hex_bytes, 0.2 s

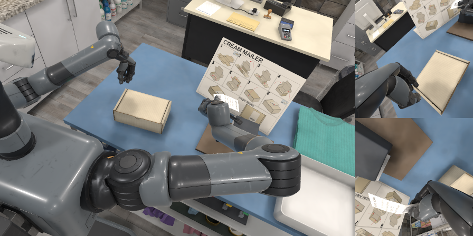R 248 733 702, 35 12 93, -44 90 5, 0, tips 16 39 124, 24 49 124, 6 45 64, -13 42 57. L -137 722 762, -14 94 -32, -56 -34 -76, 14, tips 17 -32 123, 25 -62 125, 6 -63 125, -14 -63 121. Base. Camera 1767, 9 78 62, 99 -12 0

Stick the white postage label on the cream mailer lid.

62D8BD828723665834FFF8008008008008008008007FE7ED7FE7FF7E9800800800800800800D88800800800800800800800800800800800800800800800
